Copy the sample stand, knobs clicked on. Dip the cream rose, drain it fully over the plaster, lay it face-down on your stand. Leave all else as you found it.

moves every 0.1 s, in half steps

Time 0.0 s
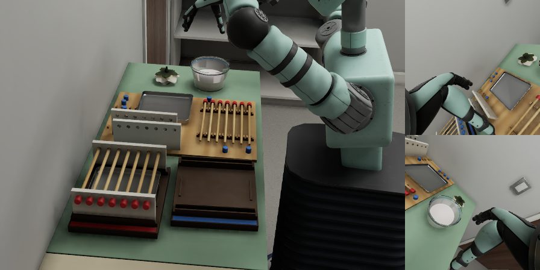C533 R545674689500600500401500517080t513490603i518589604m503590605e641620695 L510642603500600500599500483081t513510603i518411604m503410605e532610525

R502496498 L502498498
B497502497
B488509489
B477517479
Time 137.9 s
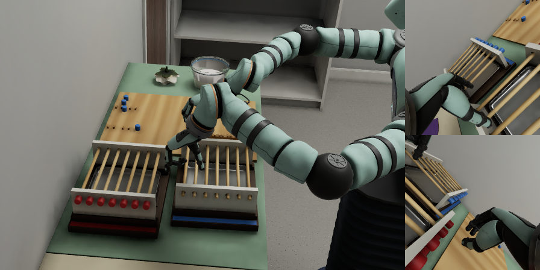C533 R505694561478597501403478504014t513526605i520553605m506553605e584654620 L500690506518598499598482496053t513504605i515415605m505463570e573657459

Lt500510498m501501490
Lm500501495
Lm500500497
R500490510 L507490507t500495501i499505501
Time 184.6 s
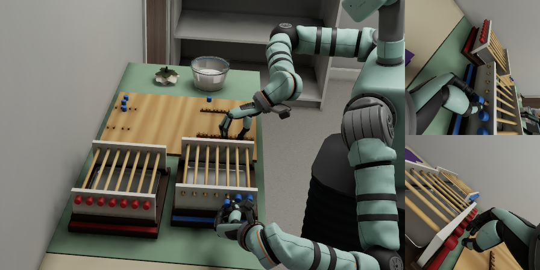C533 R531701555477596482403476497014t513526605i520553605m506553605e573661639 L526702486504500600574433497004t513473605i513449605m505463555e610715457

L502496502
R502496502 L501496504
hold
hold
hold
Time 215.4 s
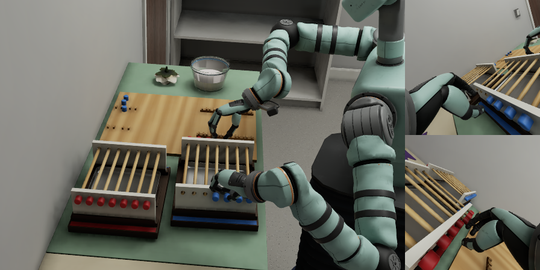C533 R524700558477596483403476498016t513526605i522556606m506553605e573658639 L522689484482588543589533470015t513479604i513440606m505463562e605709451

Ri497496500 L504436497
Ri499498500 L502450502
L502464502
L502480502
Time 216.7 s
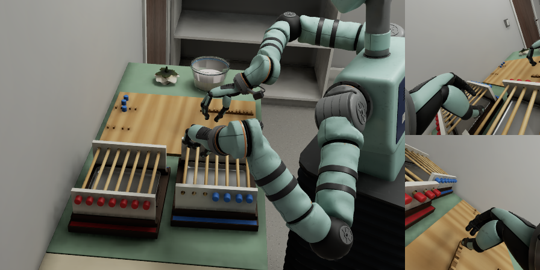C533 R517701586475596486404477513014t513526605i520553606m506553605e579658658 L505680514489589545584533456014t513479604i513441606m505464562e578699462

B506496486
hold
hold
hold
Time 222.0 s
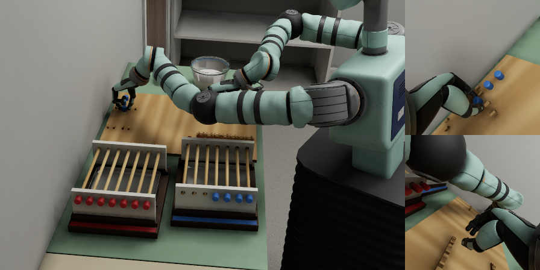C533 R518700590474596487404476516014t513526605i520553606m506553605e581658661 L449717621500600500600500493007t513475604i513447606m505464562e515678557

Lt500496500i500506500
Lt500498499i500504499
Lt500493498i501507497m500500498
Lt501488496i502511495m500500497
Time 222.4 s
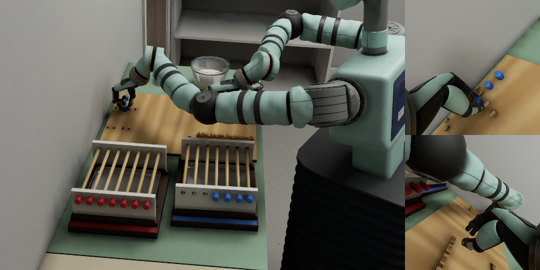C533 R518700590474596487404476516014t513526605i520553606m506553605e581658661 L449717621500600500600500493005t513475605i513450606m505463562e515678557

Lt501487496i502511496
Lt502486496i502511496m500500497
Lt502487496m500500497
hold
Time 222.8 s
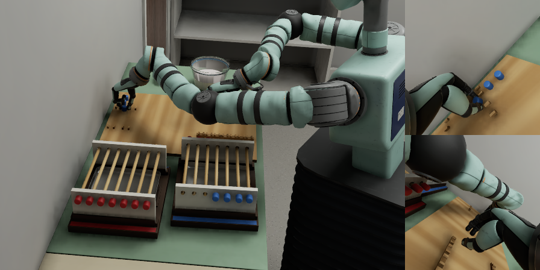C533 R518700590474596487404476516014t513526605i520553606m506553605e581658661 L449717621500600500600500493004t512473604i513450605m505463558e515678557

Lm500500497
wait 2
Lm500500498
L506496499
hold
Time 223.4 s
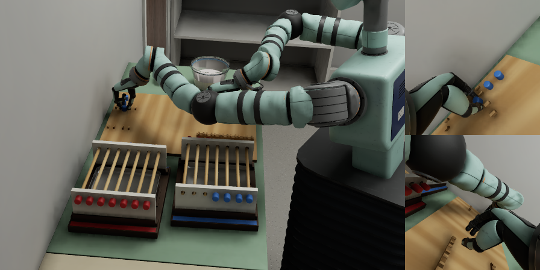C533 R518700590474596487404476516014t513526605i520553606m506553605e581658661 L449717621500600500600500493004t513473604i513450605m505463555e515678557

Lm500499498
hold
hold
L506474499
R504498497 L507450495502498500500
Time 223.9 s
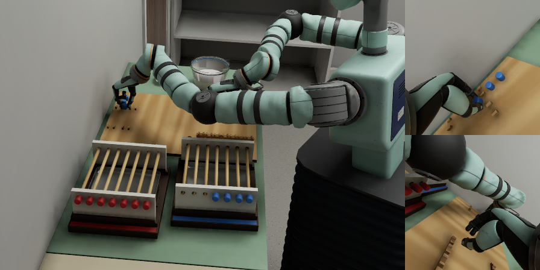C533 R518701590474596487404476516014t513526605i520553606m506553605e581658661 L450714621500600500600500493004t513473604i513450605m505462553e515677556

R503496483500496500500 L513434479506496497500
R503496463500492500500 L520424462509496496500
R503498440500490500500 L525422447515494493500e482486434
R505500424500486500500 L531426433521492490500
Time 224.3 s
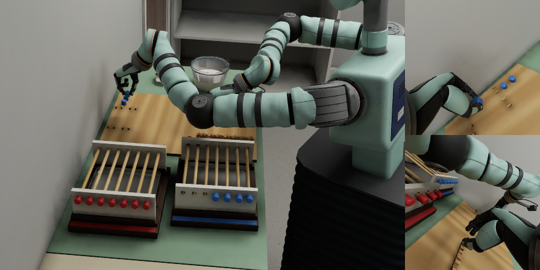C533 R518701579475596486403476509014t513526605i520553606m506553605e578658655 L454698612503599510600497497004t513473604i513450605m505462553e511674546

R505500416500484500500 L536444418524490488500
R505498414498484500500 L541462409526490487500
R505498424498486502500 L544474405526490487500
R503496440498490502500e493484452 L544482405528488485500
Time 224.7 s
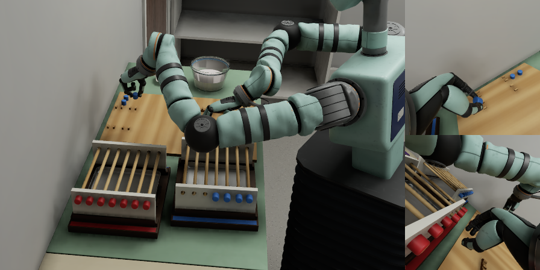C533 R518701561477596483403476499014t513526605i520553606m506553605e575660642 L462691592510595530599488503004t513473604i513450605m505462553e512675521

R502496457498494500500e495468460 L544486405528488485500
R503496469e496480468 L545486402528488485500
R503496483 L545486402528488485500
R504496497 L546486404528490485500e566494393
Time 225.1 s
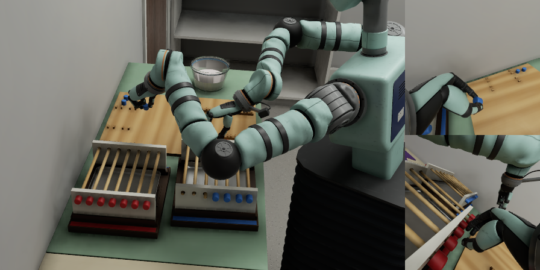C533 R518701555477596482403476497014t513526605i520553606m506553605e575655635 L472688571516584551597477509004t513473604i513450605m505462553e522674494

L546486404528490485500e574504403
L546488404528488487500e580520414
L546490406528488487500e581540431
L544490405528490485500e580554447
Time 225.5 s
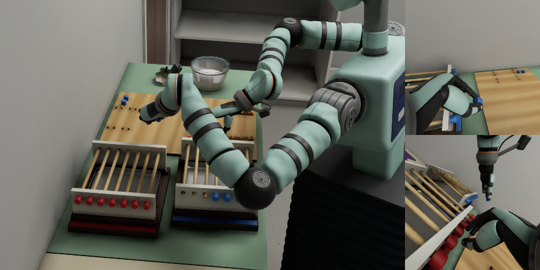C533 R518701556477596482403476497014t513526605i520553606m506553605e575655635 L482685551518569570593465510004t513473604i513450605m505462553e539679475

L543492403528490485500e582556459
L545492402528488487500e585554466
L548492404528488487500e582548473
L548496404528488485500e580540480
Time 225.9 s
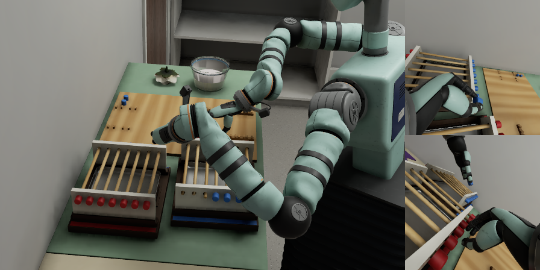C533 R518701556477596482403476497014t513526605i520553606m506553605e575655635 L491684530517550585588454510004t513473604i513450605m505462553e558691467

L546496404528488485500
L546494404528490487500
L545496402530490486500e573520489
L546496404530488486500e568516494
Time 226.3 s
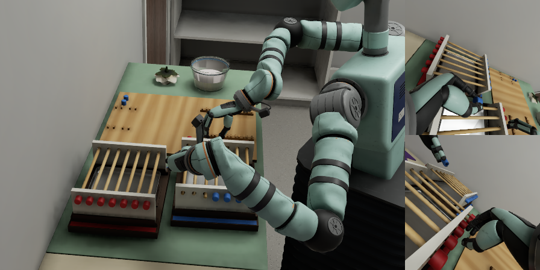C533 R518701556477596482403476497014t513526605i520553606m506553605e575655635 L501683509513528595582443506004t513473604i513450605m505462553e576696463

L546502404528488487500e564508495
L546510406528490487500e560506497
L544534415526490489500e554514505
L536556428523490490500e545524514
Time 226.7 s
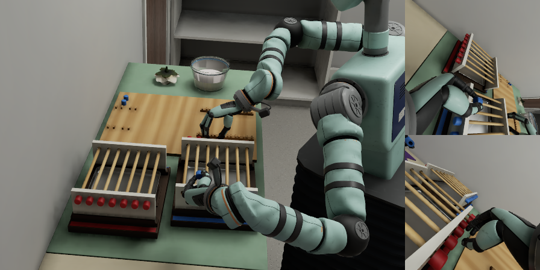C533 R518701556477596482403476497014t513526605i520553606m506553605e575655635 L509688489506508600577436500004t513473604i513450605m505462553e590699463

L530566450517494491500e532530519
L522566474511496494500
L512550500506498497500
L507530517
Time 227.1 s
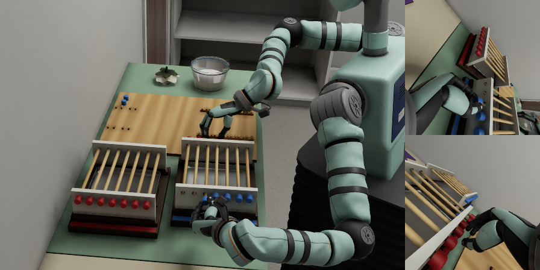C533 R518701556477596482403476497014t513526605i520553606m506553605e575655636 L513700486504500600574433497004t513473604i513450605m505462553e595706467

L504514513
hold
L502496502
hold
hold
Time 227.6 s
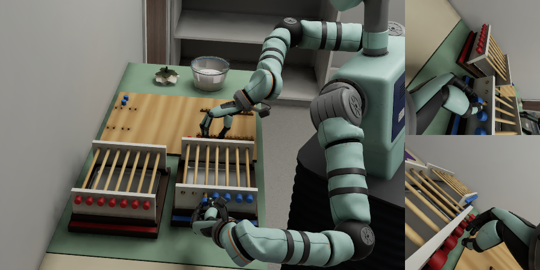C533 R518701556477596482403476497014t513526605i520553606m506553605e575655635 L513702487504500600574433497004t513473604i513450605m505462553e596707469

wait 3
L502498500t503487496
hold
L502496502
L502496502
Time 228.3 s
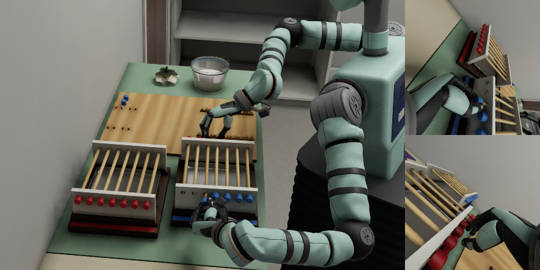C533 R518701556477596482403476497014t513526605i520553606m506553605e575655635 L513702487504500600574433497004t514473604i513450605m505462553e596707469

hold
L503496506
Re501488496 L504496511500502500500
R504496499 L505496515
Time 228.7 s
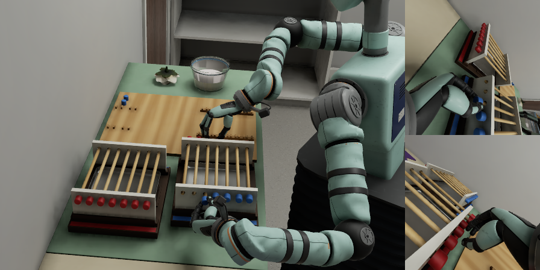C533 R518701556477596482403476497014t513526605i520553606m506553605e575654635 L513702488505500600574433497004t514473604i513450605m505462553e596707469

L503496516500502500500
L502496512
L503496506
hold
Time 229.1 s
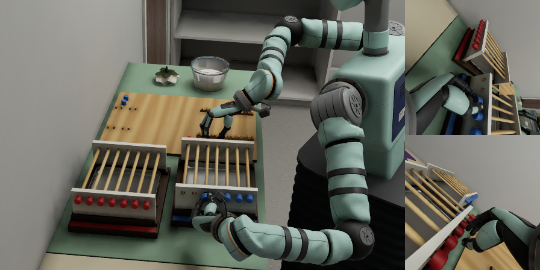C533 R518701556477596482403476497014t513526605i520553606m506553605e575654635 L513702490506500600574433496004t514473604i513450605m505462553e596708469

hold
hold
hold
L503498506
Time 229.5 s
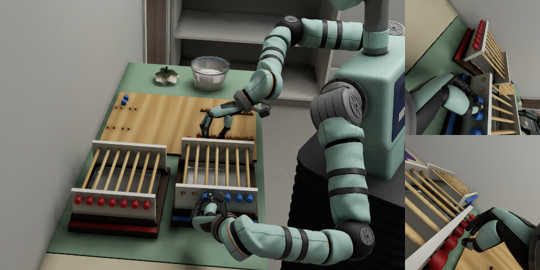C533 R518701555477596482403476497014t513526605i520553606m506553605e575654635 L513702490506500600574433496004t514473604i513450605m505462553e596708469

L503498508
L503496506t500487496
Lt500490497i501508498
Lt500497499i500503499
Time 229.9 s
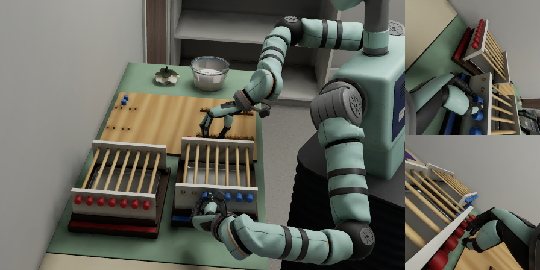C533 R518701556477596482403476497014t513526605i520552605m506553605e575654635 L513702491505500600574433496004t514473604i513450605m505462553e596708470

Lt500501500i500499500
Ri500501500 L503498504t500502500i500499500
Lt500502500i500498500
Lt500502500i500498500
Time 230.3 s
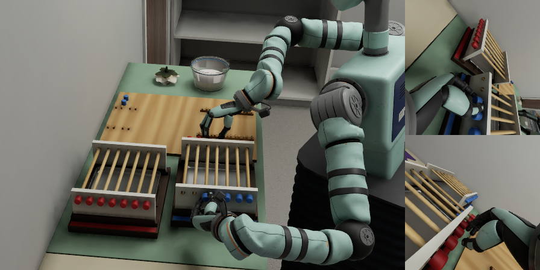C533 R518701555477596482403476497014t513526605i520553605m506553605e575654635 L513702491506500600574433496007t514475604i513449605m505462553e596708470

Lt501503500i500497500
Lt500501500i500497500m500501502
Lt499501500m500502504
Li500498500m500501507
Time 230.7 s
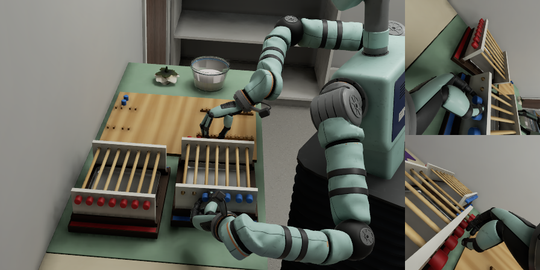C533 R518701555477596482403476497014t513526605i520553605m506553605e575654635 L513702492506500600574433496010t514477604i513445605m505464555e596708470

L504496497m500499504
L504496487i499499500m500500503
L502496477m500500502e493498497
L501496473m500500502
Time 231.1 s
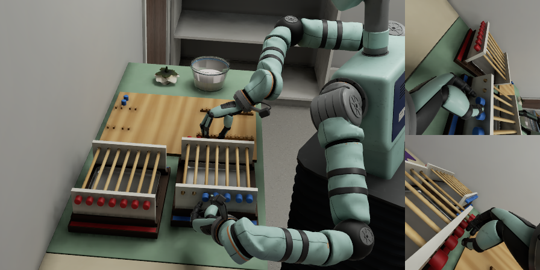C533 R518701555477596482403476497014t513526605i520553605m506553605e575654635 L513702488506500600574433496011t513477604i513444605m505464560e596708469

L502496477m500500502
L502496489m500500502
L504498497m500500502
hold
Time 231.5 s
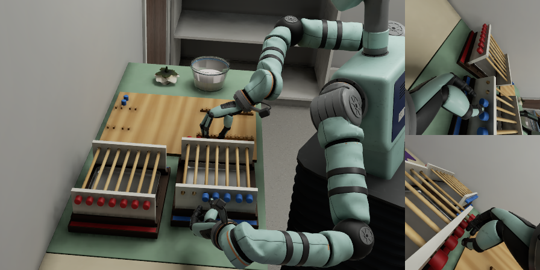C533 R518701555477596482403476497014t513526605i520553605m506553605e575654635 L513702485506500600574433496011t513477604i512444605m505464562e595706468

hold
hold
Le506484489
Le516460475
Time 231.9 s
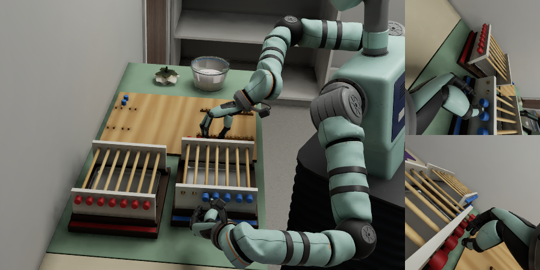C533 R518701555477596482403476497014t513526605i520553605m506553605e575654635 L513702486506500600574433496011t513477604i512444605m505464562e596705467

Le517448469
Le517446471
L502496500e509462480
hold
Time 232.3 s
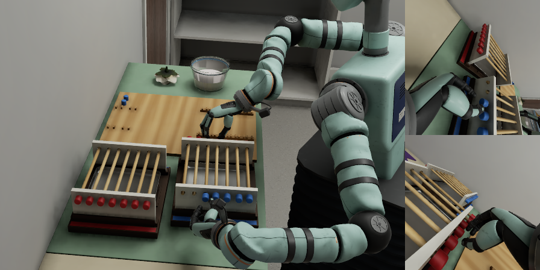C533 R518701555477596482403476497014t513526605i520553605m506553605e575654635 L513702485506500600574433496011t513477604i512444605m505464562e600694461

hold
L504496501497502505500
L506496501492504510500
L508496501487506517500
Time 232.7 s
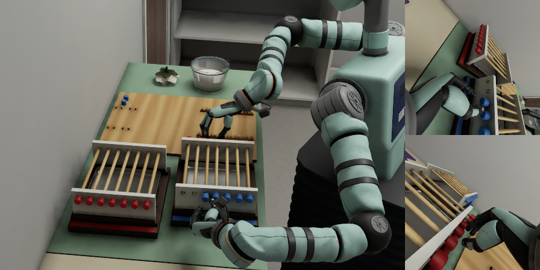C533 R518701555477596482403476497014t513526605i520553605m506553605e575654635 L514702485508505600577437497011t513477604i512444605m505464562e600694461

L508496501482508522500
L506494499480508522500
L506494499480510524500
L508494501478510524500
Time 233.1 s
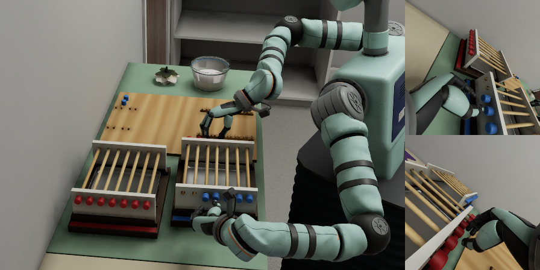C533 R518701556477596482403476497014t513526605i520553605m506553605e575654635 L515702485512522597587451500011t513477604i512444605m505464562e600696462

L508496501478510524500
L508494501478510526500
L508494501478510524500
L506492501478510524500e496516509
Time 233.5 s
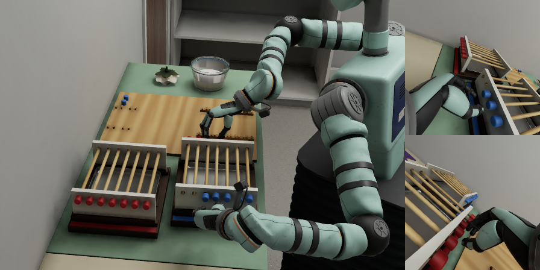C533 R518701556477596482403476497014t513526605i520553605m506553605e575654635 L516702485513541590595469500011t513477604i512444605m505464562e601699464

L506492499480510524500e494520511
L506490499480510524500e498518511
L506490501478510524500e496516509
L506490501478510524500
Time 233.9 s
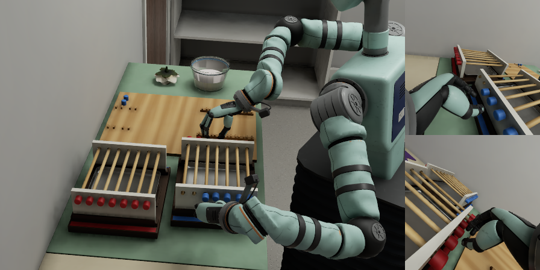C533 R518701555477596482403476497014t513526605i520553605m506553605e575654635 L517702484510558581599487496011t513477604i512444605m505464562e600703466

L506488501480510524500
L506488501480510524500
L506488499478510526500
L506488499478510524500
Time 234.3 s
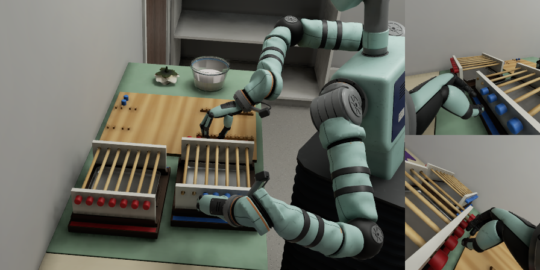C533 R518701555477596482403476497014t513526605i520553605m506553605e575654635 L517700484503572569599506489011t513477604i512444605m505464562e600706468

L506486501478510524500
L504488501478510524500e488520514
L504488501480510524500e487522517
L504492499480510524500e489520516
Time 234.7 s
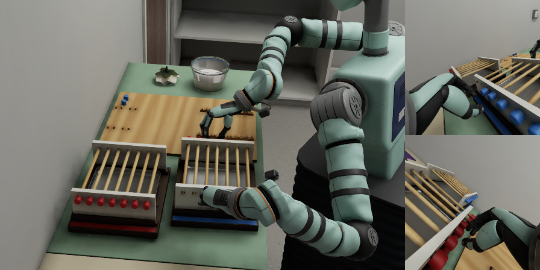C533 R518701556477596482403476497014t513526605i520553605m506553605e575654635 L517698483494582557596521480011t513477604i512444605m505464562e598709471

L504494499478510524500e491522516
L504500501480510522500
L503502506483508519500
L502504514490506512500
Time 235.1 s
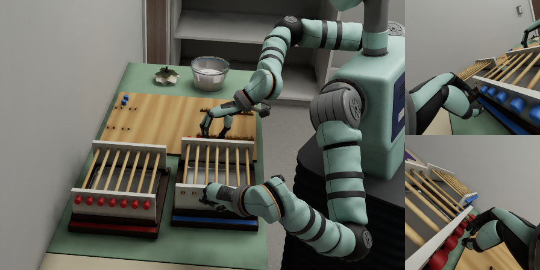C533 R518701556477596482403476497014t513526605i520553605m506553605e575654635 L517699484484588545590532470011t513477604i512444605m505464562e597714475

L504508520495502507500
L505504515
hold
L502496502
hold
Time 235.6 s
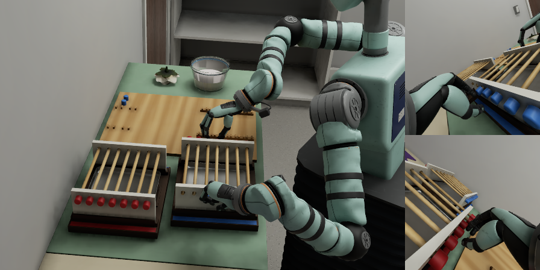C533 R518701555477596482403476497014t513526605i520553605m506553605e575654635 L517701486482588544589534469011t513477604i512444605m505464562e597717477

hold
hold
Re500526500
Re500544502
hold
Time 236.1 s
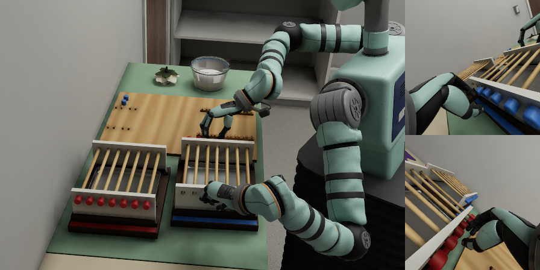C533 R518701556478596482403477497014t513526605i520553605m506553605e575659636 L517701486482588544589534469011t513477604i512444605m505464562e597717477

R502498500 L502496502
R502498498e499490492 L503496506
R503498493e500482490 L502496512
R503496491e500488488 L502496512
